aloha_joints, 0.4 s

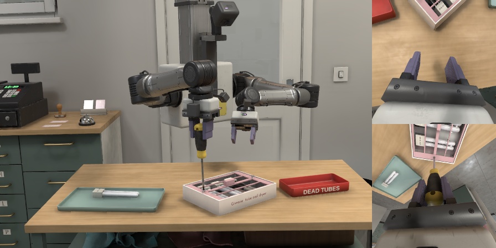R joints 102 40 -90 47 -88 102 -104, 658 -445 221, 0 0 -100, 93 36 0, 31. L joints 87 11 -86 107 -123 66 51, 483 -138 126, 41 -50 -76, -77 -64 1, 56. Torso joints 250. Base. Camera 1667 -1161 496, -82 54 -19, 55 83 -3
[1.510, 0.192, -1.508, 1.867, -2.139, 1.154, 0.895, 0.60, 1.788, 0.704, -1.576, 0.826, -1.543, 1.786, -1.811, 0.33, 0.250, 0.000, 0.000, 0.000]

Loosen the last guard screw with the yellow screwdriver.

[1.510, 0.193, -1.508, 1.869, -2.139, 1.155, 0.895, 0.60, 1.778, 0.703, -1.560, 0.823, -1.551, 1.781, -2.689, 0.23, 0.250, 0.000, 0.000, 0.000]
